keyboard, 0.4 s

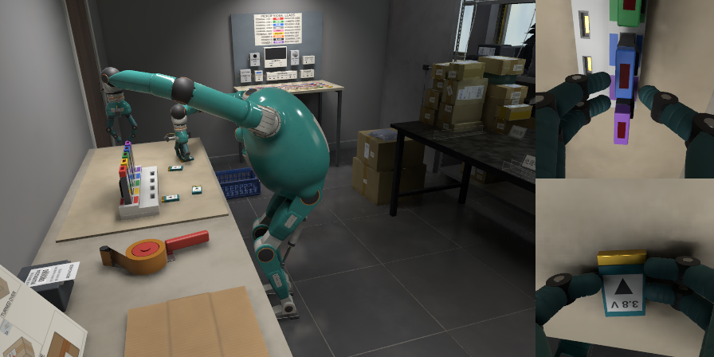R -432 621 1777, -1 100 -1, -53 1 85, 33, tips 0 -27 129, 12 23 131, -12 23 131. L -581 413 1463, 3 100 1, -96 3 -27, 24, tips 0 21 145, 12 -20 146, -12 -20 146. Base. Camera 637, -1 38 92, 100 3 0

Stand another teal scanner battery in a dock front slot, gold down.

R> r2 s1 x16 thumb 0 8 -2 index 0 -7 -3 middle 0 -6 -2 L> d2 w1 e2 x1
